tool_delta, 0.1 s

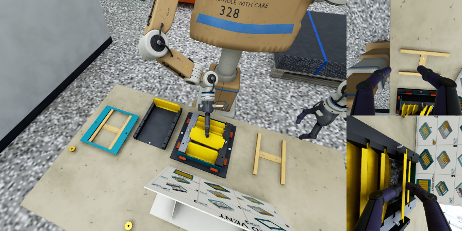R 145 664 356, -1 61 -79, -23 -77 -59, 0, tips 0 -5 144, 0 6 146. L 506 597 344, -8 100 2, -23 0 -97, 55, tips 0 36 146, 0 -36 147. Base. Camera 740, 0 82 57, 100 1 0

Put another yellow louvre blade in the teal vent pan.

R497500504500504500500t500526481i500459468 L500500500t500500500i500500500 B500500500
